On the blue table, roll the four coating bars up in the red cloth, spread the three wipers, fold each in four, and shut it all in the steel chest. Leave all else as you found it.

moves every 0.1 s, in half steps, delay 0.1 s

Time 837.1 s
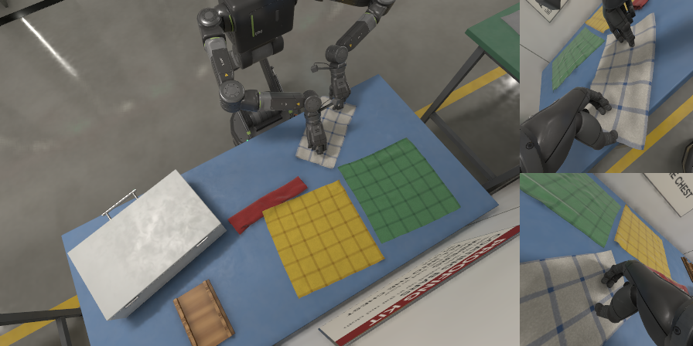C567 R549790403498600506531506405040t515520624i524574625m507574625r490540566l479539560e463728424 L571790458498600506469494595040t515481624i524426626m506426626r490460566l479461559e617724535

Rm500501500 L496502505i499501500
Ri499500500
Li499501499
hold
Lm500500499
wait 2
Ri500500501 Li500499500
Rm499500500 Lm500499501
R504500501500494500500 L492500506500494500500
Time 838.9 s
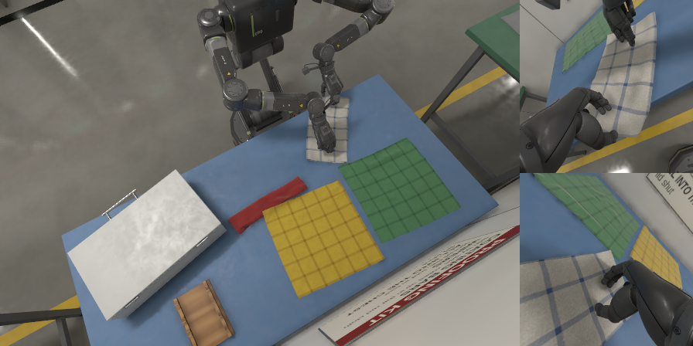C567 R558790404496600506557507418039t515520624i524573626m507574625r490540566l479539560e467728425 L563790462497600505443494582040t515481624i524426626m506426625r490460566l479461559e614729526

R521500497500476500500 L472502502503478500500e481508457
R520500496501478498500i500503500 L471502496503478500500
R519500493500478500500 L471502491502478501500
R519500493500476500500 L469502487502476501500i501500500
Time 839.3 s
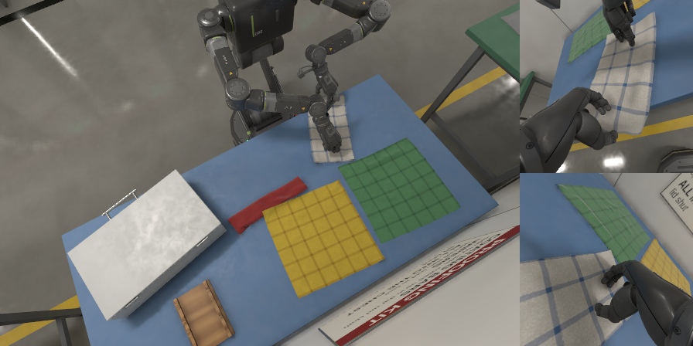C567 R562790403496600505569507428040t515520624i524574625m507574625r490540566l479539560e469728426 L558790462496600505431494572040t515481624i523426626m506426625r490460566l479461559e609731517

R519500493500476500500 L471502485500476500500
R519500493500478500500 L469500484500478500500
R518500492500478500500 L469500484502478501500e465504454
R517500493500478500500 L472502484502478501500e467496456
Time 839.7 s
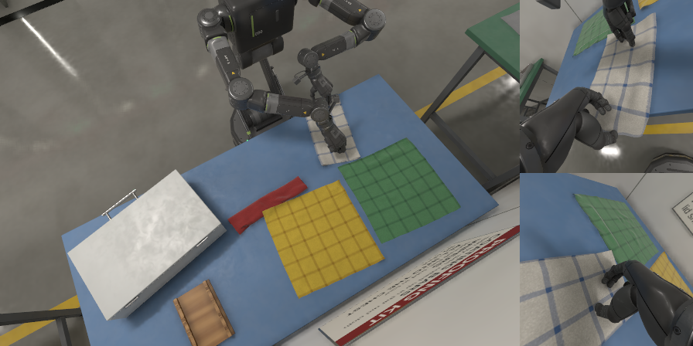C567 R567790401495600504580507441040t515520624i524574625m507574625r490540566l479539560e473729427 L552790458495600503420494560039t515481624i524426625m506426625r490460566l479461559e603734508

R515500495500478500500 L476502482500478500500e468490457
R515500497500480500500m499500501 L477502480500480500500e470490461
R517500496500480500500 L477500480502480501500i500499500m499499500e470490464
R517500496500480500500 L477500480502480501500e471492467
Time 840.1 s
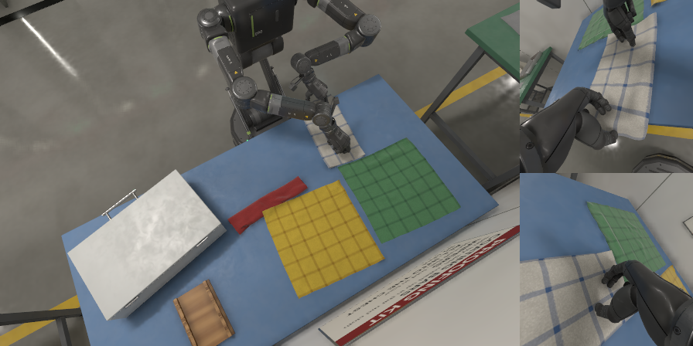C567 R570790400494600503588507453040t515520624i524574625m506574625r490540566l479539560e476730429 L548790454494600503412494547039t515481624i524426625m506426625r490460566l479461559e597732500

R514500496500480500500 L477500480500482500500e468494467
R510500498500486500500 L483500486500488500500e476496476
Rm501502500 L490500494502494501500i501499500m501499501
hold
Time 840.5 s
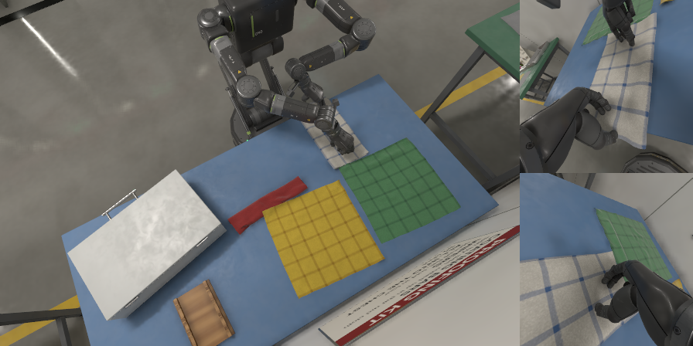C567 R573790399494600502593506464039t515520624i524575625m506573625r490540566l479539560e479731431 L544790451494600502407494537040t515481624i523426625m505426625r490460566l479461559e592731495

L499500502500500500500
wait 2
Ri501501500
Rt500501500i500499500m500499500 Lt500499500i500500501m500501500
R502494501t500507500i500493500m500493500 L503494500t500493500i499507500m500507500
R504486501502502501500t500512500i500488500m500488500 L506486500500502500500t500488500i500512500m500512500e507478501
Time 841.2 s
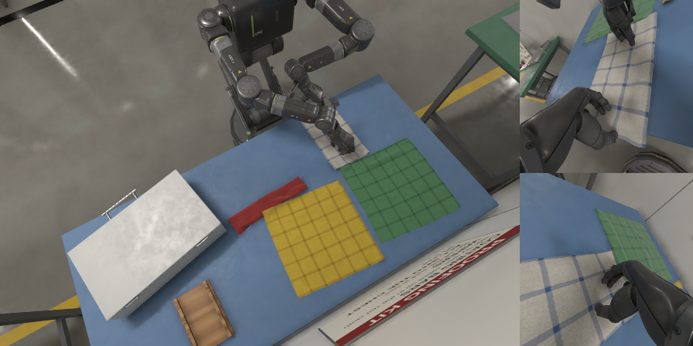C567 R573790399494600502593506464039t515520624i524574625m506574625r490540566l479539560e480731431 L544790451494600502407494536039t515480624i524426626m506426625r490460566l479461559e592731495

R506478500500504500500t500511500i500488500m500489500 L507480498500504500500t500489500i500511500m500511500e510466501
R504476501500504500500t500505499i499498499m500498499 L507478498500504500500t500495499i500503499m500503499e511464502
R500478503t500499500i500499500m500499500 L508480499500504500500t500501500i500502500m500501500e510468504
R496478505500504500500t500496500i500503500m500503500 L510480501500504500500t500503500i500497500m500497500e509470505
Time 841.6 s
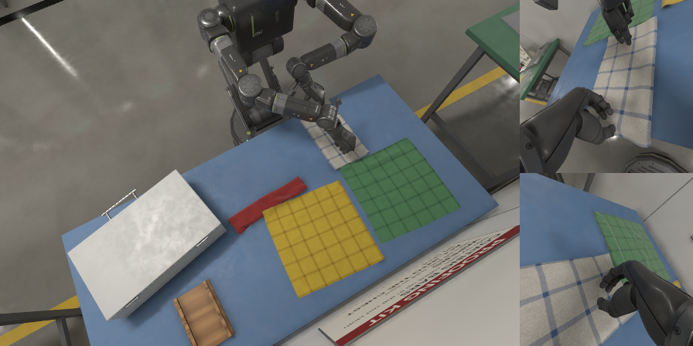C567 R574787399494600503592507462018t516531624i523564625m506564625r490540566l479539560e481728431 L546786450494600503408493538017t515469624i524437625m506437625r490460566l479461559e594724495

R487480509498506496500t500491501i500507501m500508501 L512482505497510497500t500508500i500492500m500492500e510462506
R474482515498506490500t500489500i500511500m500511500 L512484508492518493500t500511500i500488500m500488500e513452509
R463484521499506489500 L512486513488524490500e515458513
R458482524499508489500 L513486516488526490500
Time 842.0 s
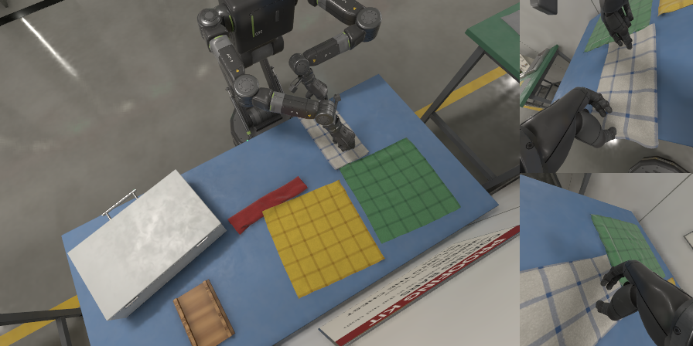C567 R571783401498600502591503458037t515521624i524573625m507573625r490540566l479539560e472727427 L549783451497600500412498547036t515479624i524427625m506427625r490460566l479461559e596715497

R455484527499508489500 L514490517488526490500
R458484527498508487500m500501500e433494479 L515490516489526488500
R458486527498508487500e438494483 L515490516489524488500
R457484526499508489500 L515490516488524490500
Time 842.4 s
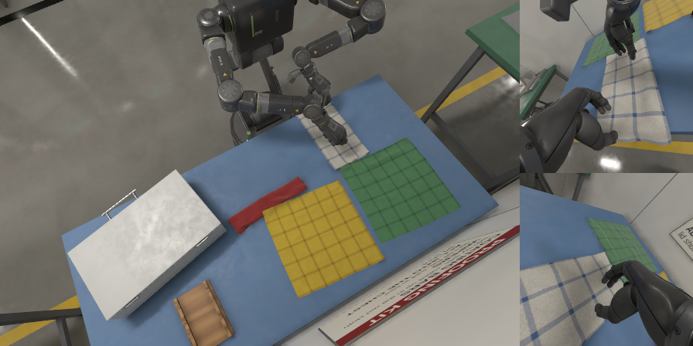C567 R563780406507600500588494453042t515518624i524575625m507575625r490540566l479539560e458726422 L552781454504600491422509562042t515482624i524425625m506424625r490460566l479461559e601713502

R455486527499506489500 L514492517488526490500
R457488532499506489500t500499500i500501500m500501500 L514494517488526490500t500501500i500499500m500499500
R457492537498506487500 L513496516485524490500e519490527
R456496541495508488500 L511500518484524491500
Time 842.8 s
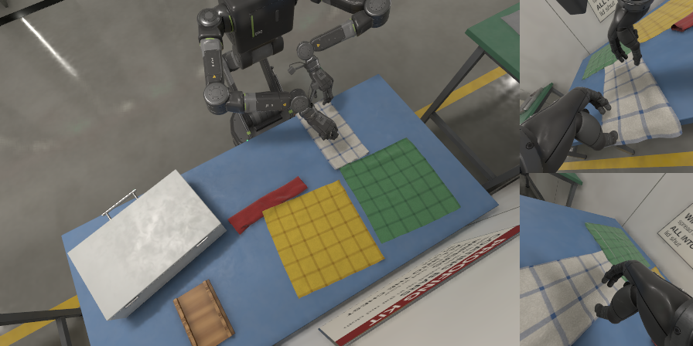C567 R554777412515599499585486449043t515518624i524576625m507576625r490540566l479539560e445728421 L555780456509598481436520574043t515482624i524424625m506424625r490460566l479461559e605711508

R455498546493508486500 L509504521482524493500
R458500548493508486500 L507506522481524494500
R458500551493506486500 L507506522481524494500
R458500551492506488500e458528509 L509506521481524491500e530532555
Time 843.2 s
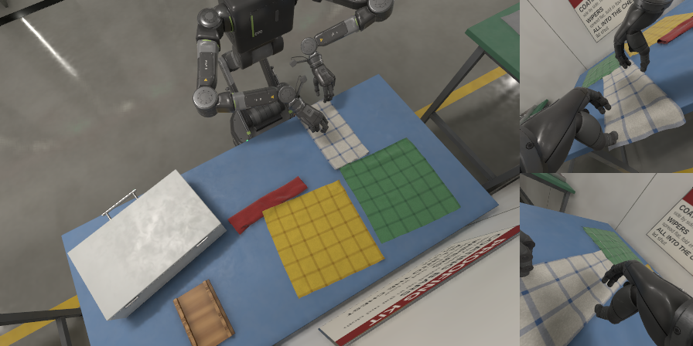C567 R546777421525597493580475445044t515518624i524576625m507576625r490540566l479539560e435734422 L557781460510594467450533580044t515483624i524424625m506423625r490460566l479461559e610712516

R458500551492506488500e461528511 L508508518481524491500e532544567
R460502550493508486500e464530514 L507508519481524494500e531544577
R461504551492508485500e466534515 L507508519481524494500e527538582
R463508550492506488500t500499500i500501500m500501500 L507510519480524493500t500501500i500499500m500499500e523538581
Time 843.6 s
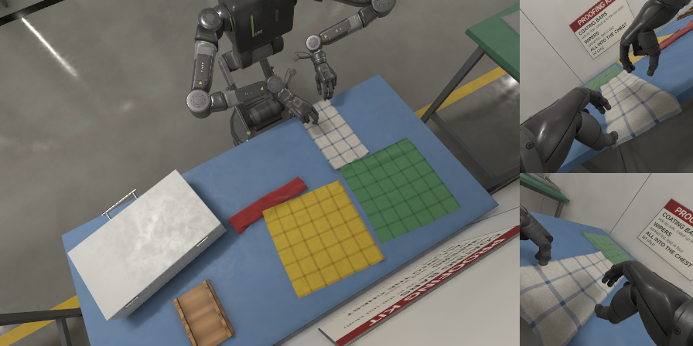C567 R538777431534593486574465443044t515517624i524576625m507576625r490540566l479539560e427740425 L559783463507588454466546582044t515483624i524424625m506423625r490460566l479461559e616721530

R468512549491506487500 L504514517481520494500e513534564
R472518547487506484500 L500518513483514496500e508536549
R478522547486506483500 L495520512483512496500e501536535
R481526547485506484500 L494522510483510496500e499538531
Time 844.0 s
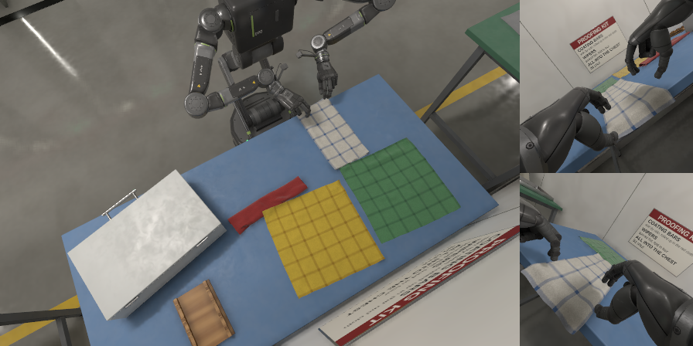C567 R532780440543588477567453443045t515517624i524577625m507577625r490540566l479539560e423750430 L560786466505582442479557579046t515483624i524423625m506423625r490460566l479461559e618728541

R485526545483506483500 L494522510484510497500e498534527
R487524539483506483500 L495522509484510497500e496532526
R489524531488504487500 L495518509489506498500e496528520
R492524522491502489500 L495512506493502499500e497524516
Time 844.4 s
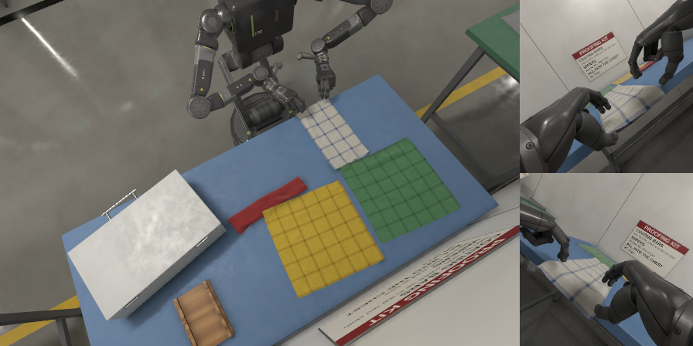C567 R529785448551579466558439446045t515517624i524577625m507577625r490540566l479539560e422761437 L559790467502574433486566573046t515483624i524423625m506423625r490460566l479461559e618735546

R494524513494500492500 L499508502496500499500e498518511
R493526508494500492500 L500508500e498514511
R493524505492500493500 L500508500497500500500e498514511
R495524506492500493500 L499506502496500499500e497516513
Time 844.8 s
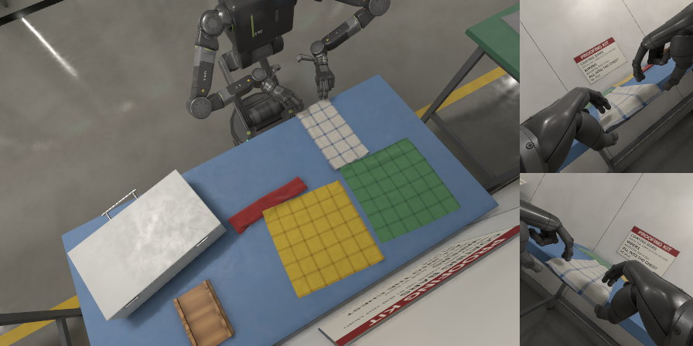C567 R528790451556574462554433449045t515517624i524577625m507577625r490540566l479539560e420765440 L558792468502572431486568572046t515483624i524423625m506423625r490460566l479461559e617738549

R497516503 L499504502
R499506502
hold
hold
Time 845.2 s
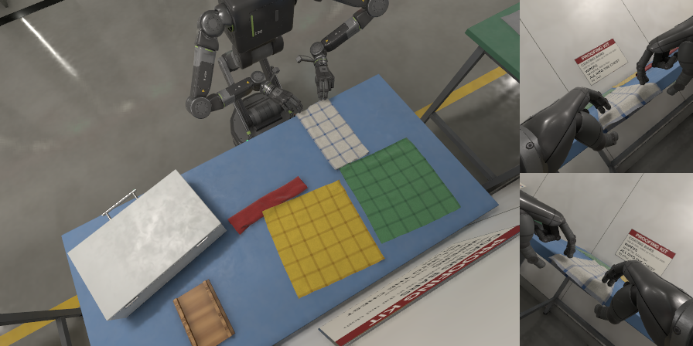C567 R528793452557572460552431451045t515517624i524577625m507577625r490540566l479539560e420766441 L558793468503571430487570570046t515483624i524423625m506423625r490460566l479461559e617740550

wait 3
R500500497 L501500498
R501500496
hold
hold
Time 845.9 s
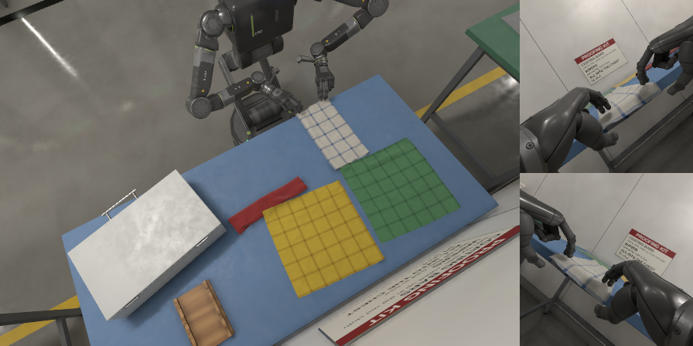C567 R528793451557572460552431451045t515517624i524577625m507577625r490540566l479539560e420766441 L558793468503571430487570570046t515483624i524423625m506423625r490460566l479461559e617739550

hold
R505502497t500495500i500505500m500504500 L500502494t500505500i500496500m500496500
R509506492498500499500t500492500i500508500m500508500 L502504489t500508500i500492500m500492500e497508503
R512506489 L505506485e496512507
R512506489500500497500 L506508487498500499500e498512506
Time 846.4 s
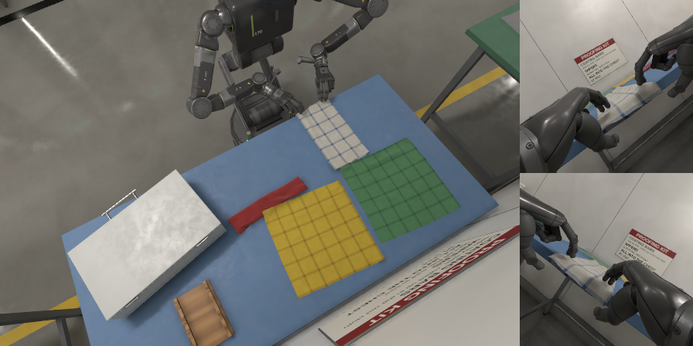C567 R530794450558571460552430451059t515510624i524584625m507584625r490540566l479539560e421766441 L559794466503571430487570571059t515490624i524416625m506416625r490460566l479461559e616741550

R512506492 L505506485m500499500
R511506491498500499500 L502506486497500500500
R512502486 L507502482
R511500481 L509500481
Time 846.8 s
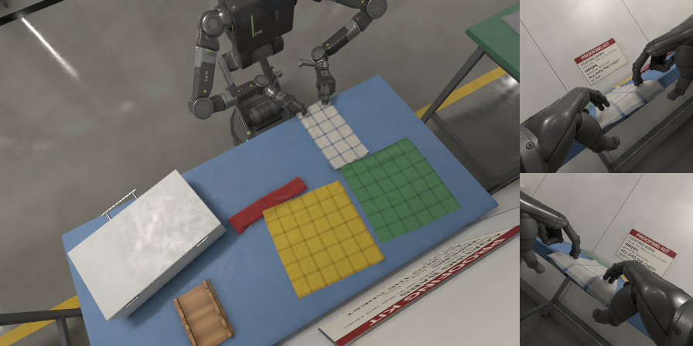C567 R532795448558570459551429451061t515509624i524585625m507585625r490540566l479539560e423767441 L560796463503570429487571569061t515491624i524415625m506415625r490460566l479461559e616742549

R510500479 L511498478
R510498479 L510498479
R510498479 L510498479
R510498479t500504500i500497500m500497500 L510498482t500496500i500503500m500503500
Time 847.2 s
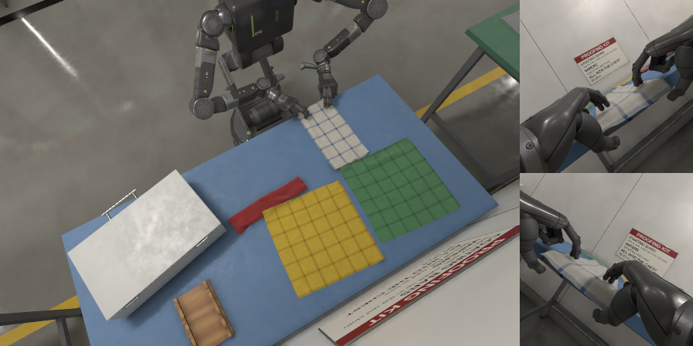C567 R534795443558570459551429451061t515509624i524585625m507585625r490540566l479539560e424766440 L562795459503570429487571569061t515491624i524415625m506415625r490460566l479461559e616741548

R504498490t500506500m500498500 L505496491t500495500i499502500m500502500
R497496500t501515499i499493500m499494499r500500498l500500498 L499494502t501487499i499506500m500506499r500499498l500500499
R493492508t501523497i499490499m499491498r500500497 L496492507t501479497i499510499m500509498r500500497l500500497
R493490508t501525496i499490499m500490498r500500497l501500497 L495492509t501481498r500500497
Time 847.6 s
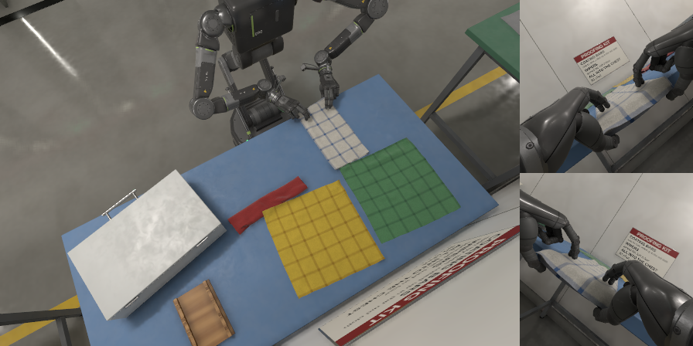C567 R535796443558571459552430451049t515514624i523577625m506579624r490540564l479539558e423766440 L563796458503571429487570570050t515486624i523422625m506422624r490460564l479461558e616741548

R494486510t502530494i499489499m500489498r500500497 L495488509t502473495i500511499m500510498r500500497l501500498
R492484509t502530493i500491498m500491498r500500497l501501497 L495488509t501473494i500510498m500510498r500500497l501499498
R493490505t500520495i500494499m500494499r500500497e498494496 L498492509t498504501i501497501m500498502r500500502l500501502
R495488506t500520495i500494499m500494500r500500497l500500498 L496488507t498505501i501498502m500497503r500500505l500501504
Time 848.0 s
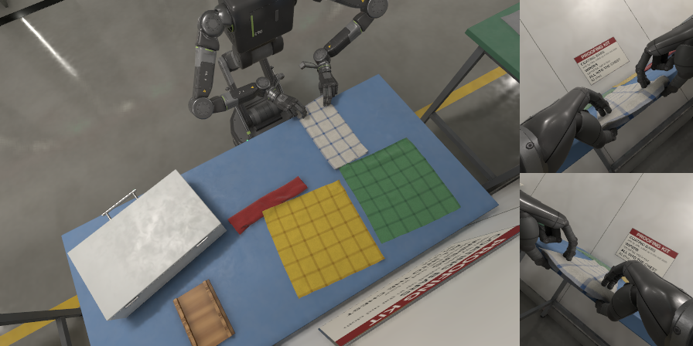C567 R533795445558570459551429451028t517525624i523567623m506569622r490540561l479540555e423766440 L562794460503570429487571569029t517476624i523432624m506431623r490460562l479460556e616741549

R493486508t500522494i500494500m500494500r500501497l500500498 L496490510i500501501m500501502
R492490506t499517496 L494496510i500504500
R494496500t498507499i500499501m500499501l500501499 L496498507t500494499m500502499
R494498500t498499501i500502501m500501502r500501500 L498496506t501482497i499506499m500505498r500500498l500499498
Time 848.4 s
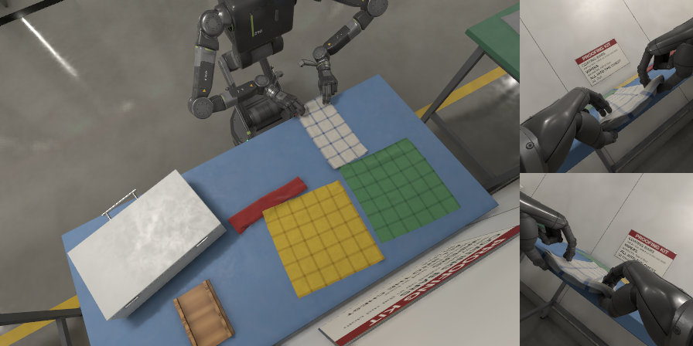C567 R532793447559570459551429452009t518538621i523562624m506563623r490541558l479540553e422765440 L561793462503570429487571569033t515479624i524432625m506431625r490460566l479461560e616741550

R496498502r500501501l500500501 L498496506t500495500i500501500m500501500r499500500l500499500e503494500
R495498503i500500501m500500501 L498496506t500497500i500503500m500503500r500500499l500500499
R495496503t499501500i500498500m500499500r500500502l500500502 L499494504t499504501i501500500m500500501r500500501l500500501
R495496503t499503500m500498500 L500494503t500498501i500504501m500503501
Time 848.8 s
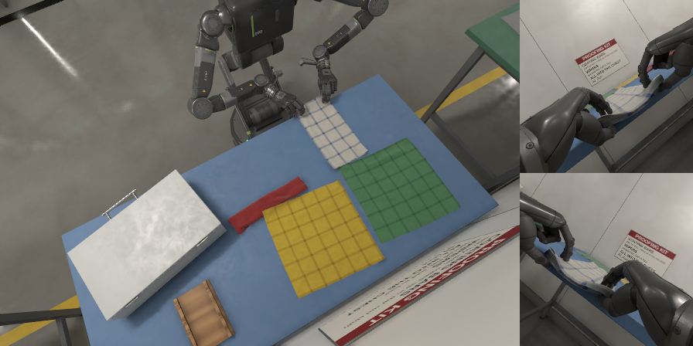C567 R531792447558570459551429451012t516537622i523563625m506564624r490542559l478540554e422765440 L561792463503570429487571569022t515471624i524435625m506434625r490460566l479461559e617740551

R496496502t500504499i500497499m500497499r499500500l500500499 L499494502m500504501l500500501
R497496500t500505499i500497499m500496499r499501498 L499494502t500496500i500504500m500505500
R497494500t500504499i500497499r500501497l500501498 L499494502t500494499i500505499m500503499
Rt500503499l501501498 L502494501t501486496i499508498m500506498r500500497l501500498
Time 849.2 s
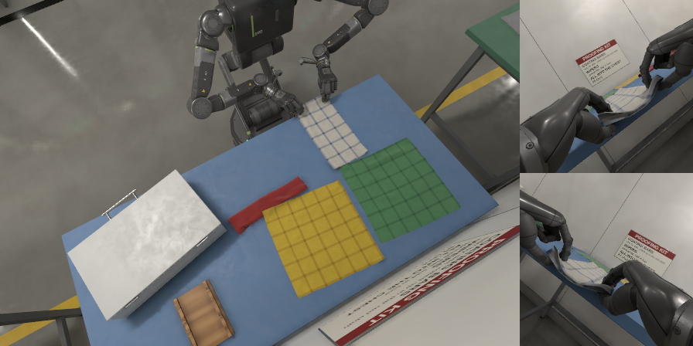C567 R531791447558570459551429451003t516542621i523559624m506560623r490542558l478541553e421765440 L561791464503570429487571569013t515468624i524440625m506438625r490460566l478461560e617739551

R498494499t500503499i500498500m500498500r500501498l500501498 Lt500497500i500505500m500505500r500499500l501500500
Ri500498500 L500496500t499500501i500503500r500500501
R498496499 L499496502t499501502i501503501m500503501
R497496500t500503500i500498500m500498500 L500496500t500498500i500504500m500504500
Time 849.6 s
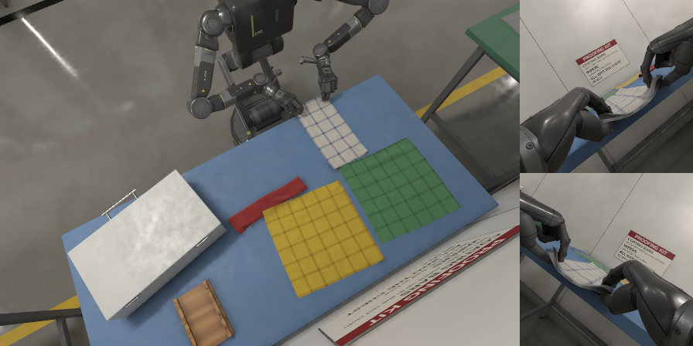C567 R531790447558570459551429451000t516543621i523558624m506558624r490543556l478542551e421765440 L561791464503570429487571569004t515463624i524446625m506444625r490460566l479461559e617739552

Rm500498499 L500496500t500496500i500505500m500505500
R498496499t500504499i500497499m500498499 L500496500t500495500i500506499m500505500
Rt500505498i500496499m500497499r500500499 Lm500506500
Li499505498m500507499
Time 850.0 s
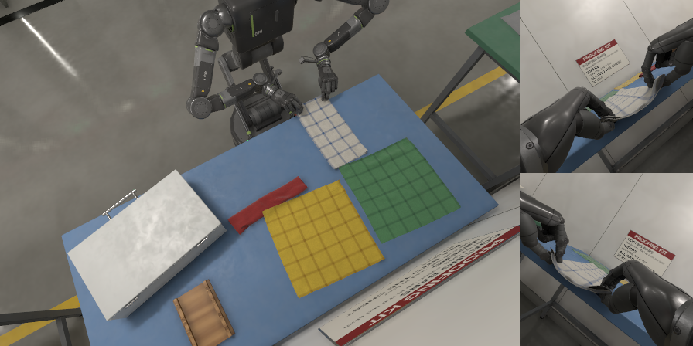C567 R531790447558570459551429451000t516544622i523557624m506557623r490543556l478542551e421765440 L561790464503570429487571569000t515463626i525449626m507447627r490460566l479461560e617739552

Lt501488497i498506498m499506497r500500499
Lt502476492i496511496m498510494r500500497l500500498
Lt503467485i494515493m498514491
Lt503466484i494516493m499515491r500500497l500500497
Lr500500497
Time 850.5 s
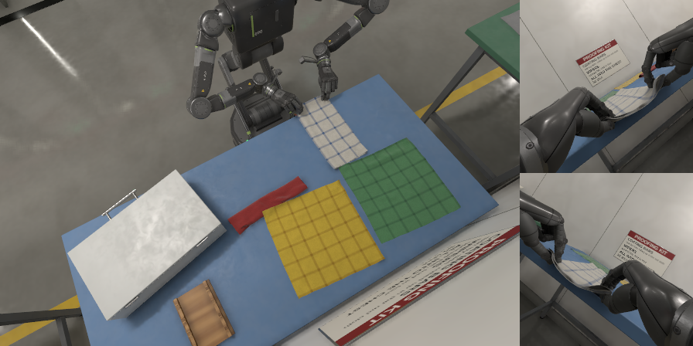C567 R531790447558570459551429451000t516543622i524557624m506557624r490543556l478542551e421765440 L561790464503570429487571569000t516462626i527452625m505449626r490460564l479461558e617739552

Lr500500497l501499498
Lr500500497l501499498
Lr500500497l500499498
R500498500 L500498500l500500498
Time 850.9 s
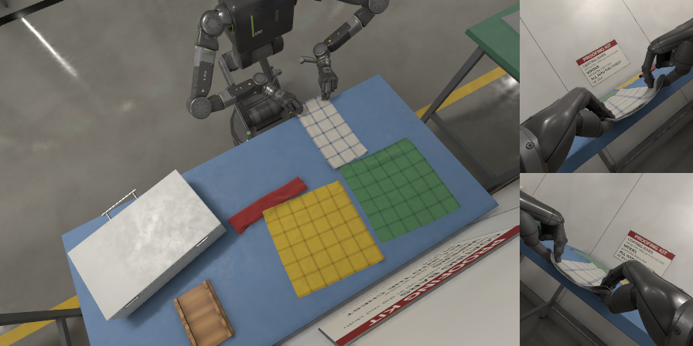C567 R531790447558570459551429451000t516543622i524557624m506557624r490543556l478542551e421765440 L561790464503570429487571569000t514462626i524451625m505450626r490460560l479460555e617739552

R502486494503500503500 L502486494504500501500r500499497l500500498
R505470485506498505500 L506472487509502502500l500499498
R507460480509498508500e505466476 L509462481510502504500
R508460478510498506500e508464472 L511458478512502505500r499499499l500499499
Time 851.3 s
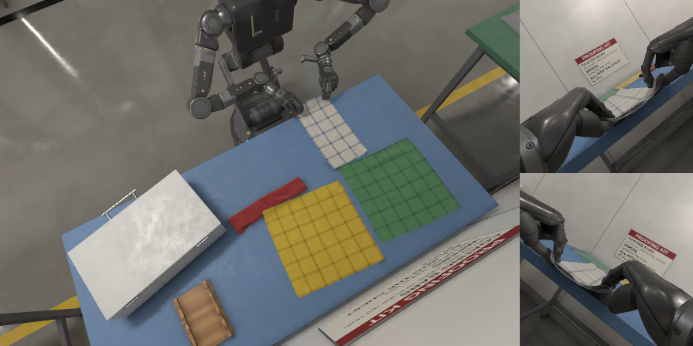C567 R531786445557573462553432450000t516543622i524557624m506557624r490543556l478542551e421761437 L562787463502573432487568572000t515462626i524451625m505451625r491459557l479459552e618735553

R510458477512500508500e511462472 L511458478513500506500
R511460475512500510500e512462474 L512458476515500505500r499499499
R512456474512500510500e515460473 L512456474515500505500r500498499l500500499
R514458475513500509500e515460473 L514458472516500506500
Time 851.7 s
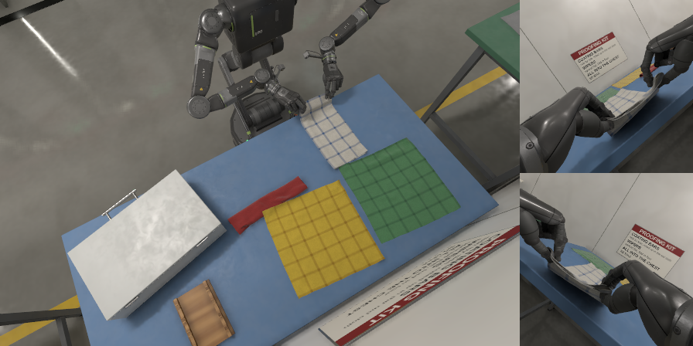C567 R534779441552579468558440445000t516543622i524557624m506557624r490543556l478542551e424753431 L565779458499579439485560578000t515462626i524451625m505451625r490458556l478458551e620726552

R514460472513500509500e517458475 L514460472516500506500
R515460471513500509500 L515460471515500505500
R515466471513500509500 L515466471516500506500
R515468471515500510500 L518468470516500506500e500452484
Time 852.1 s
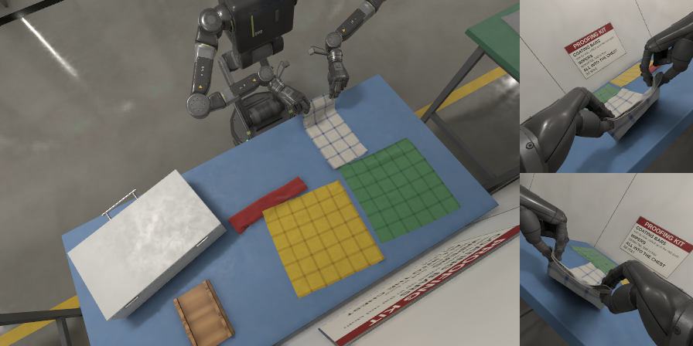C567 R537771435547585476561449440000t516543622i524557624m506557624r490543556l478542551e427745427 L568771452495585448483551584000t515462626i524451625m505451625r490457556l478458551e620718550

R516470469515500510500 L516470469516500506500e499452480
R517472468513500509500t500506498i499496499m500497499 L516474469516500506500e497454479
R516476466513500509500t500505498m500498499 L516476469518500507500e496452478
R516476466515500510500 L517476468516500509500e494452476
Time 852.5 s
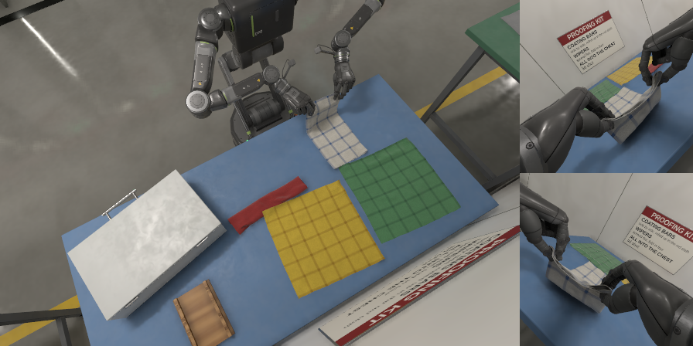C567 R540766429541590485565460435000t516543622i524557624m506556624r490543556l478542551e430737424 L571766446491590458481540590000t515461625i524451625m505451625r490457556l478458551e620708545

R516476466515500510500t500506498m500497499 L517476465515500507500
R517478465513500509500 L517478465516500506500
R520482462513500509500 L520484462516500506500
R521486457515500510500 L521486460518500507500
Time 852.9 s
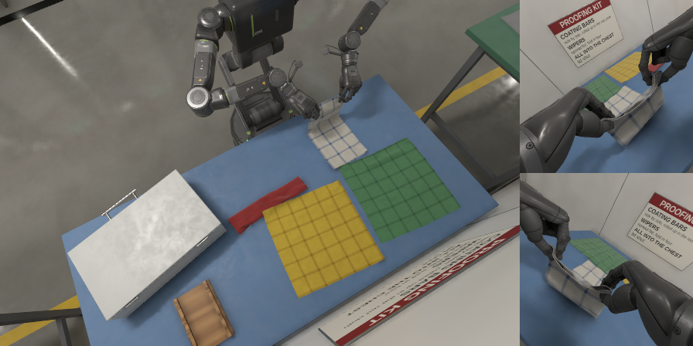C567 R544762422534594495567472432000t516543622i523557625m506556624r490543556l478542551e434731422 L575762439486594469479528594000t515461625i524451625m505451625r490457556l478458551e617699539

R522490456516500512500 L524490457518498507500
R524492454516502512500t500507498i499495499 L525492456518498507500e478466455
R524496454515502510500t501510496i499494498m499495498 L525496456519498506500e481484455
R522500456515502510500t501513495i498492497m499494497 L522498456518498507500e484500454
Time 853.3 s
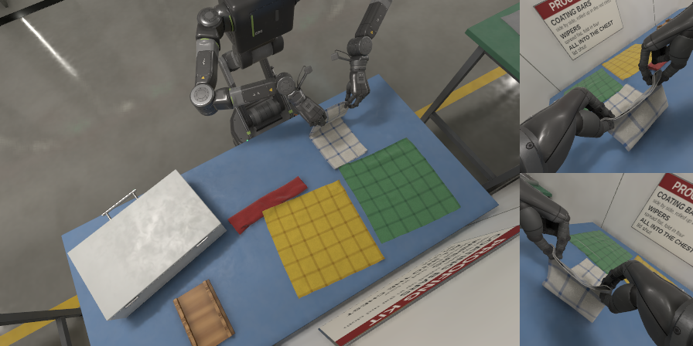C567 R549761413526596506569486429000t516543622i523557625m506556624r490543556l478542551e441726421 L580761430481596481477515596000t515461625i524451625m505451625r490457556l478458551e613692530

R522502459513500509500t502516493i498490496m499492496 L520502459515500507500e485508456
R520508462510500506500t502519492i498489496m500492496e533488499 L519510463513500506500e490516460
R517512465509500505500t502521490i498488495m500490495 L519514466512500505500e489520461
R516516466509502505500 L517518468510500504500e489524461
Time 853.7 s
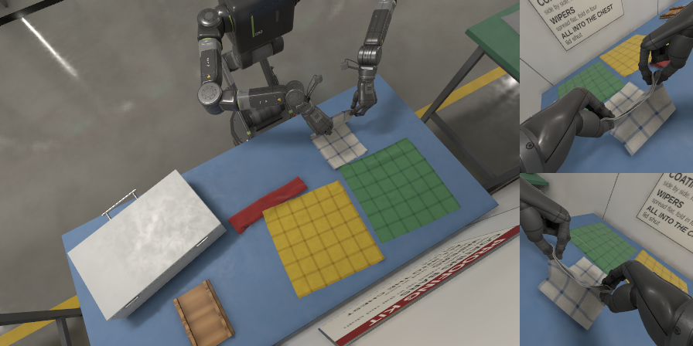C567 R553763405520597515569497428000t516544622i523557625m506555624r490543556l478542551e448724421 L584763422477597491477503597000t515461625i524451625m505451625r490457556l478458551e611694522

R516518466509502505500t501516493i498490496m499492497 L517518468509500505500e487524463
R516520466509500505500t500508497i499494498m499496499 L519520466509500505500
R516520466509500505500t500507498m499497499 L519520466509500505500
R516520466509500505500 L517520468510500504500
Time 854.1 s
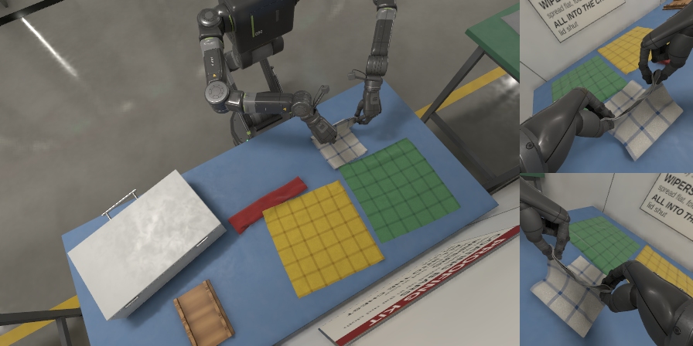C567 R557767398517596522569504428000t516544623i523557625m506555624r490543556l478542551e455725422 L588767415473596498477496597000t515461625i524451625m505451625r490457556l478458551e608700514

R515524471508500507500m500496498 L516522472509500502500
R514526472506500505500t500508497 L514524472509500502500
R515526473505500504500t500509496i499493498 L514528472507498501500
R515528471503500505500t500508497 L514530472507498501500
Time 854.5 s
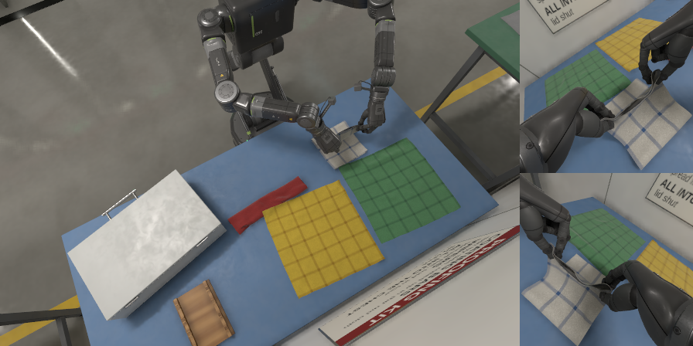C567 R560772392513595527569511428000t516544623i524557625m506555624r490543556l478542551e464727424 L591772409470595504477488597000t515461625i524451625m505451625r490457556l478458551e604707506

R514530472505500507500t500509497 L515530473507500501500
R512530474505502507500t501512495i498491497m500494497 L514530475507500501500
R509520484t500509496i498493497m500495498 L509520484504500501500
R502506494500500500500t500508497i498493498
